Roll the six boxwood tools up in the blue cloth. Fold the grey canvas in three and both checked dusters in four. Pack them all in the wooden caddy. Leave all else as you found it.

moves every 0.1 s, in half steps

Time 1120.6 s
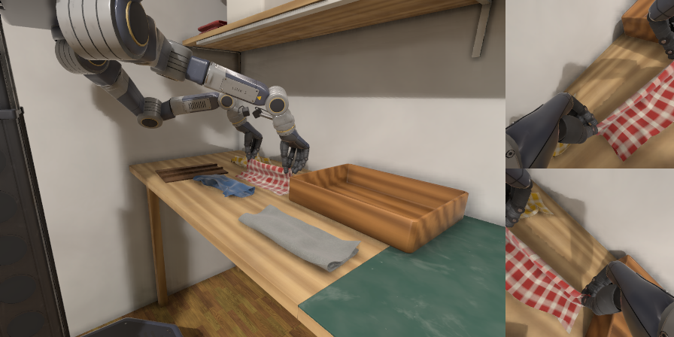C515 R534561466490599491572513568000t515537626i521550625m504548626r488547622l472549609e450480441 L501561511489599493413487452000t516459625i522447626m503451626r487453622l473451609e407519509

R523526516497500501500e538522496 L526526515498500504500
R523526516497500501500 L523526516
R523524516498500504500 L522524515498500504500
R523524516498500504500 L522522515498500504500
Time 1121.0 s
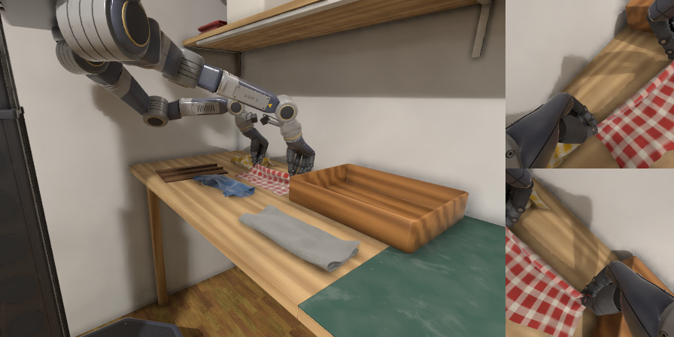C515 R539567470488599489572516568000t515537626i521550625m504548626r488547622l472549609e458485440 L507567515485599492414483452000t516459625i522447626m503451626r487453622l473451609e413517507

R523522513496500503500 L523522513498500504500
R519520511496500503500 L521520512
R514514511 L517514511499500502500
R512510508499500502500 L512508508e523482498
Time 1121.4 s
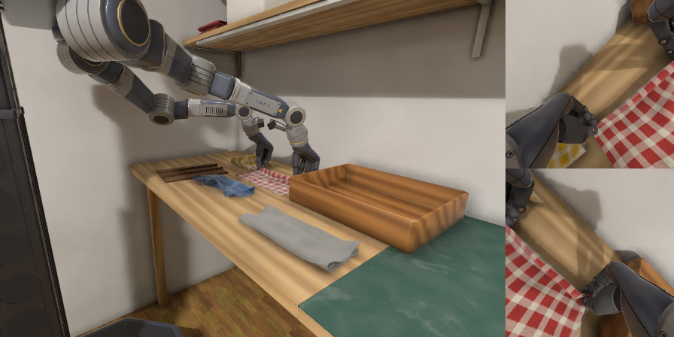C515 R543572473486598486571520567000t515537626i521550625m504548626r488547622l472549609e465490438 L512572518483598490414480453000t516459625i522447626m503451626r487453622l473451609e419515505

R511504505 L508504506499500502500e520484496
R507504503 L506504505
hold
hold
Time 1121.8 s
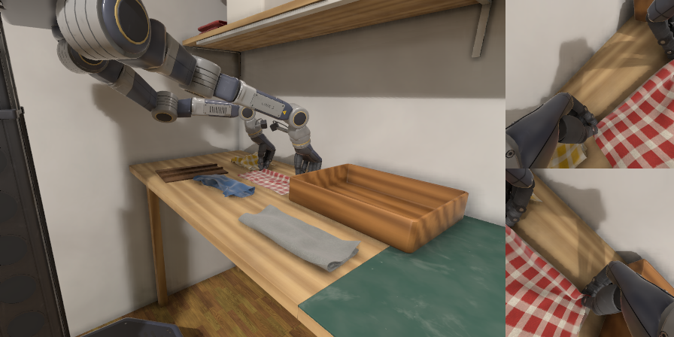C515 R545573475485598486571521567000t515537626i521550625m504548626r488547622l472549609e468491437 L513573519482598489414479453000t516459625i522447626m503451626r487453622l473451609e421513505

hold
hold
R499498497508500493500t501518494 L498498499506500492500t500484494
R499498497516500486500t501514495i499496498m500499498r500502500l500502500 L501498498511500481500t500489496i499506498m501502498r500497500l499497500
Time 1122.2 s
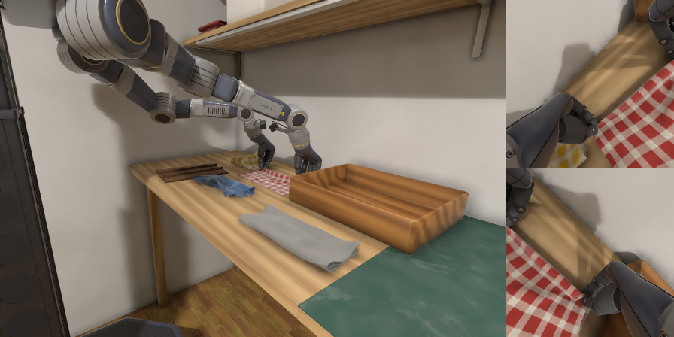C515 R545573475489599490572515568000t515537626i521550625m504548626r488547622l472549609e466491437 L514573519486599493413485452000t516459625i522447626m503451626r487453622l473451609e420514505

R496498498518500482500t500505498i500503500m500505499r500507500l499506500 L501498498513498477500t499499498i499499499m501495499r500493500l499494500
R499498497516500481500t500504499i500503500l500505500e477496507 L503500499513498477500t499500499m500496499l501496499
R503500499512500484500t500495499i500513500m500512500r500511500l500513500 L504500500511500483500t499510499i499488500m500489499r500488500l500487500
R506502501510502489500t501492499i500517499m500513500r500507499l500510500 L506500501506502487500t500513500i499488499m500486500r500492499l500490500
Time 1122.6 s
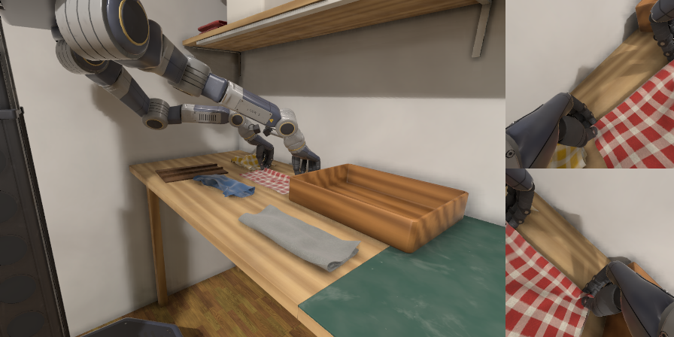C515 R546573476500600500573500569002t515536625i521553626m504554625r488555622l472556609e460490439 L515573520500600500413500451001t515461624i521444626m504445625r487445622l473445609e413520505

R507502503508500493500t501491498i499512497m500510500r500508500l500507500 L509500504504500491500i500490499m500490500r500492499l500493500
R509500504507500495500t500499499i500503499m500501500r500503500l501502500 L509500504503500493500t500503500i500499499m500498500r500497500l500497500
R511498505505500494500t500495500i500504501m500505500r500508500l501507500 L511498505503500493500t500504500i500497500m500496500r500492501l500492500
R512498508504500495500m500504500r500507500 L512498508505500494500
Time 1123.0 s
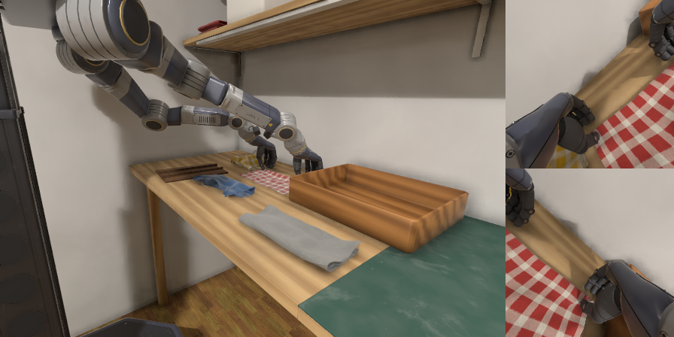C515 R548574477506600505573493568019t515530624i521564625m504563625r488563621l473565609e460491438 L517574522506600503413507452020t515471624i521435625m504436625r487437622l472435609e412521505

R511498510504500495500t500496501l500506500 L514498507503500493500r500495500
R513496506504500495500t500496500i500504500m500504500r500504500l500504500 L513496506503500495500t500504500i500497500m500497500r500496500l500496500
R507492503504500495500t500496500i500504500m500505500r500504500l500505500 L505490503503500495500t500505500i500496500m500496500r500496500l500496500
R503486499504500495500i500504500m500504500r500504500 L502484501504500495500t500504500
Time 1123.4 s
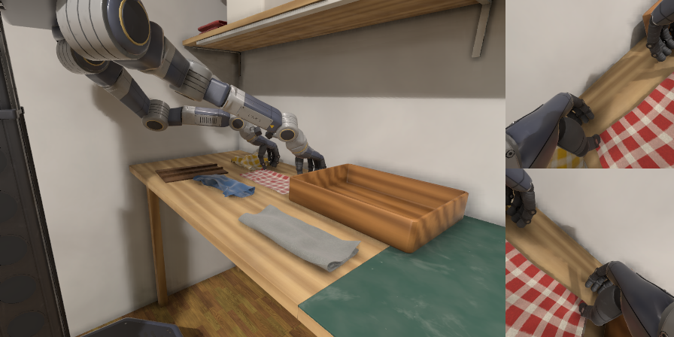C515 R551573479509599508572488568032t515523624i521570625m504571625r488571621l473573609e462493438 L520572523511599506413512452032t515477624i521430625m504430625r487429622l472427609e413521504

R498480499504500497500e501488503 L499480497
R496474498504500497500t500496500i500504500m500503500r500504500l500504500 L499474497501500498500t500504500i500496500m500496500r500496500l500496500
R494472495501500498500t500493500i500506500m500506500r500506500l500506500 L495472496t500506500i500494500m500494500r500494500l500493500e497490510
R490470493 L489470490l500494500e495492511
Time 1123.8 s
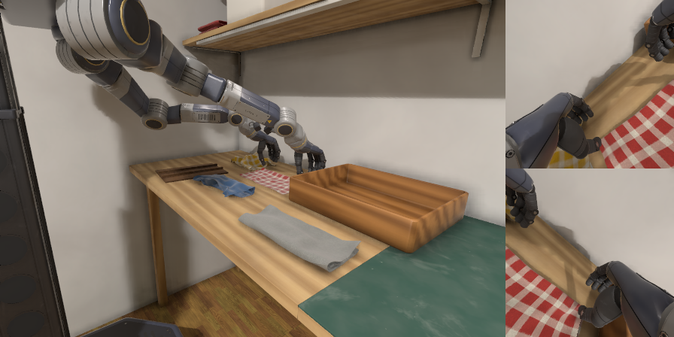C515 R550567479511599510572486568043t515518624i521576625m504576625r487576622l473579609e459490439 L520567523512599507413514452042t515482624i521424625m504424625r487424622l472421609e412520505

R486468489499500502500 L484468488499500502500e491494509
R481466484498500504500 L483466485
R481472484 L483472485499500502500
R486478489499500502500 L486478489498500504500
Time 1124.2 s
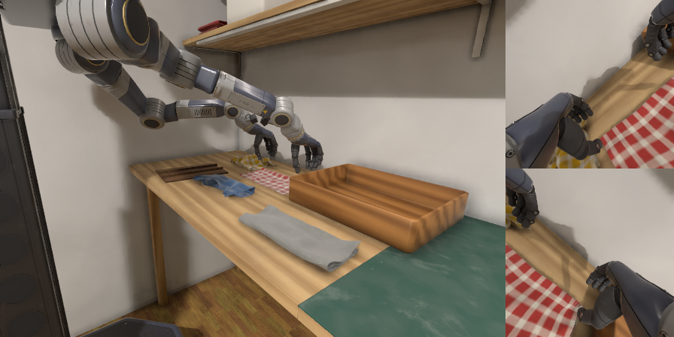C515 R547561477509599509572487568047t515516624i521578625m504578625r487578621l473580609e455485440 L516561520511599506413512452046t515484624i521423625m504423625r487422622l472420609e409519507

R491488491 L491488491
R497496496499500502500
hold
hold
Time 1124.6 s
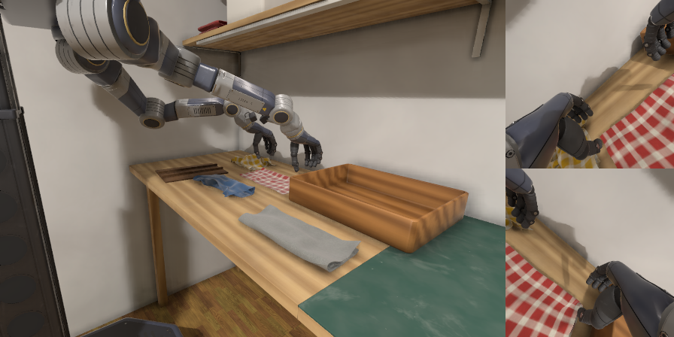C515 R546560476508599508573488568047t515516624i521578625m504578625r487578621l473580609e454484441 L516560520510599505413511452046t515484624i521423625m504423625r487422622l472420609e409519507

R489498495500494500500t500496500i500504500m500504500r500504500l500504500 L499496493500506500500t500504500i500496500m500496500r500496500l500497500
R480496495498486499500t500495500i500505500m500505500r500505500l500505500 L498496486500512500500t500505500i500494500m500495500r500494500l501496500
R476496495498482499500 L495496482500516500500t500505500m500495500
R472496493499480502500e496500500 L494496479499520502500l500498500
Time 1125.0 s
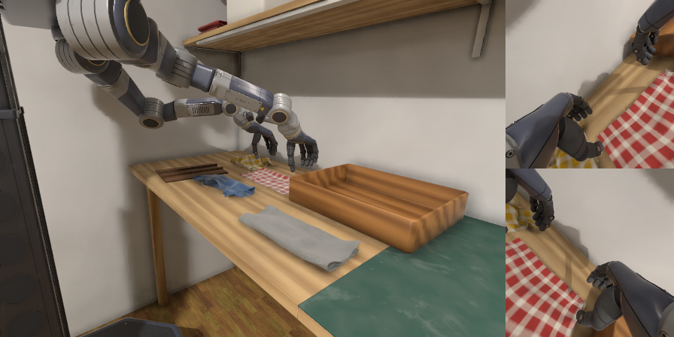C515 R543560476508599508566489574056t515512624i521582625m504582625r487582621l473585609e452484441 L515560518510599505410511459055t515488624i521418625m504418625r487417622l473416609e407519508

R470498492499478502500e502494501 L495496478499522502500
R468498493499476502500e496500500 L493496477499522502500
R463496493499474502500e496502500 L493496474499524502500
R461496492499472502500 L493496472501526503500
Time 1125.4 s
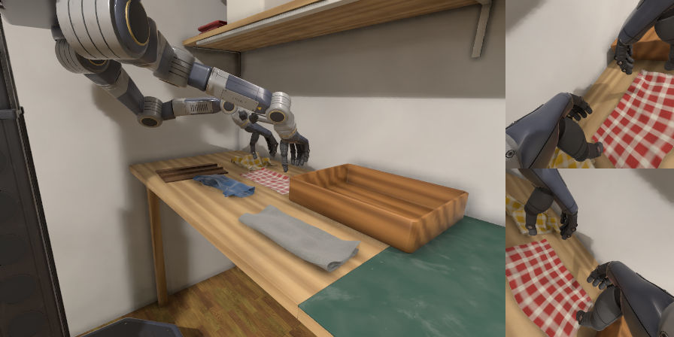C515 R534559475505600508549490586057t515511624i521582625m504583625r487583621l473585609e450484441 L514559512509600502403509477057t515489624i521417625m504417625r487416622l472415609e406518509

R461496492497470501500 L493496472501528503500
R460496492497468501500 L493496472499530502500
R457496492497468501500 L493494472499530502500
R455496492497468501500e497498501 L493494470499530502500e505488509
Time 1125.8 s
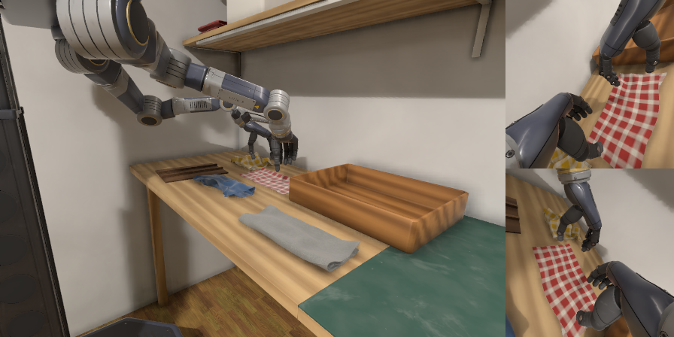C515 R525558474503600507527492596057t515511624i521582625m504583625r487583621l473585609e448485441 L512558506508600500400508500057t515489624i521417625m504417625r487416622l472415609e405517510

R455496492497468501500e497496501 L493496468499530502500
R455496492497466501500e496500500 L493496468501530503500
R454496493496466503500e500500500 L493494468501532503500
R454496493497466501500e494506499 L493494468501532503500
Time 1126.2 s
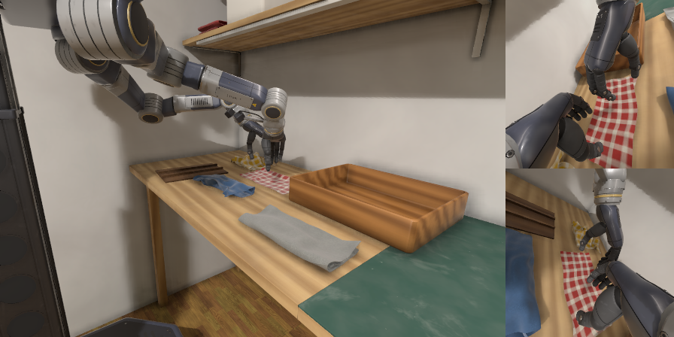C515 R515558472501600505502495600057t515511624i521582625m504583625r487583621l473585609e446484441 L511558500506600499403506524057t515489624i521417625m504417625r487416622l472415609e406515512

R455494492497466501500e494506499 L493496468501530503500
R455496492497468501500e494504499 L493496470500530504500
R457496492497468501500e494504499 L493496470500530504500
R457496492497468501500e494506499 L493496470501530503500
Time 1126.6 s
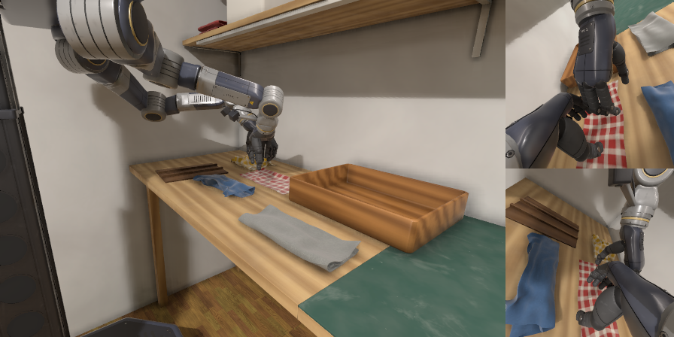C515 R505557471500600503477497597057t515511624i521582625m504583625r487583621l473585609e443485441 L509557493503600499411503546057t515489624i521417625m504417625r487416622l472415609e409513511

R459496493498470499500e489504499 L493496472502528501500
R461498492498472499500e489502499 L493494472502526501500
R461496492497472501500 L493494472501524503500
R463496493497474501500 L494496475501524503500
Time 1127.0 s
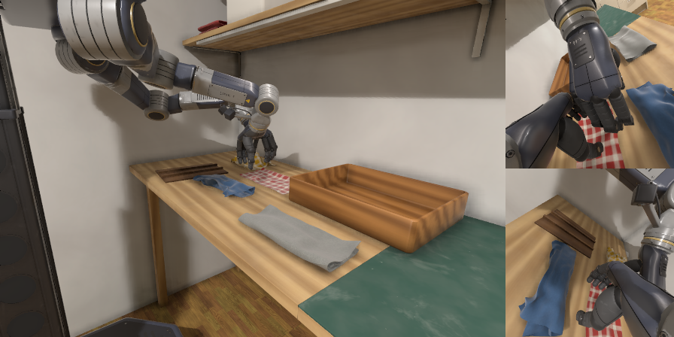C515 R497556470499600501456499590057t515511624i521582625m504583625r487583621l473585609e440486441 L508556488501600499422502562057t515489624i521417625m504417625r487416622l472415609e412512511

R467498495500476500500 L496498476501522503500
R470498494500478500500 L495498478500520500500
R474496494498482499500 L494496479500518500500
R476496495498484499500 L495496482502516501500
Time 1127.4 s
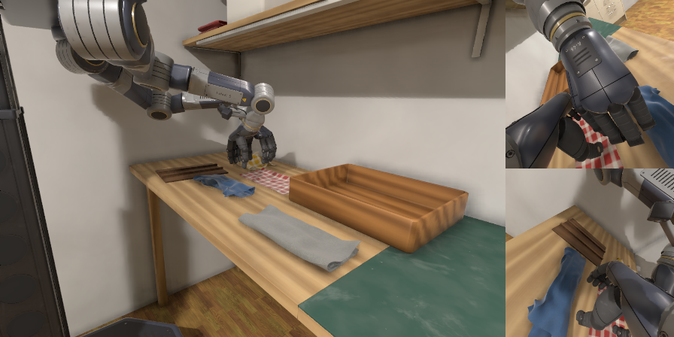C515 R491556469500600500443500582057t515511624i521582625m504583625r487583621l473585609e437487440 L507556483501600499432501573057t515489624i521417625m504417625r487416622l472415609e415512510

R480498495500486500500 L498496486502514501500
R487498496500488500500 L497498488502510501500
R490498497
L497500496500502500500
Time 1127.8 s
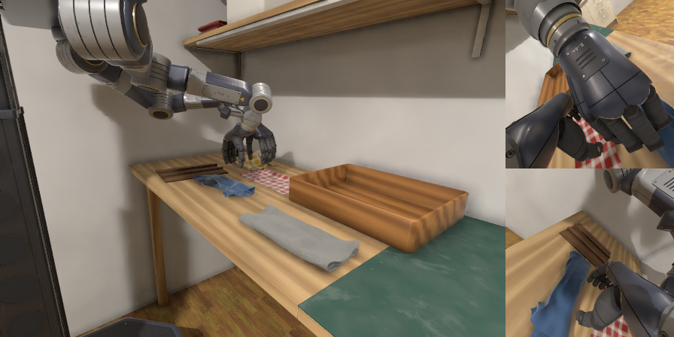C515 R488556469500600500437500578057t515511624i521582625m504583625r487583621l473585609e435488440 L507556482500600500437500577057t515489624i521417625m504417625r487416622l472415609e417511509

R499500497500500500500
L499498497
hold
hold
B503500500
